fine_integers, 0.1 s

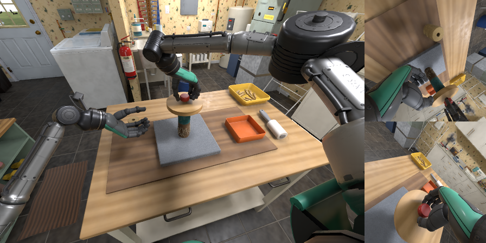R 551 -194 255, 0 0 -100, 18 -98 0, 37, tips 15 20 124, 21 73 126, 4 72 126, -12 73 122, -28 76 109. L 520 -24 222, 20 -98 3, -12 0 99, 42, tips 15 -18 124, 21 -75 125, 4 -76 126, -12 -76 122, -27 -78 109. Base. Head -19 40. Camera 96 -28 553, 70 -25 -67, -32 -95 1
55058,-19406,25502,-31278,-2884,65,3722,1518,2018,12439,2103,7254,12554,424,7228,12576,-1247,7331,12169,-2797,7554,10917,52008,-2409,22221,15495,638,2487,4192,1518,-1827,12445,2098,-7486,12505,409,-7551,12581,-1242,-7608,12167,-2746,-7768,10892,0,0,0,-3290,6983

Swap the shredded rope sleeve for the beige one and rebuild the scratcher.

55079,-19415,25764,-31417,2049,123,2890,1515,2350,12439,2103,6754,12554,424,6728,12576,-1247,6831,12169,-2797,7054,10917,51973,-2401,22232,15490,630,2485,4181,1530,-1795,12449,2095,-7425,12542,409,-7546,12585,-1244,-7590,12163,-2740,-7829,10893,0,2,0,-3276,6979
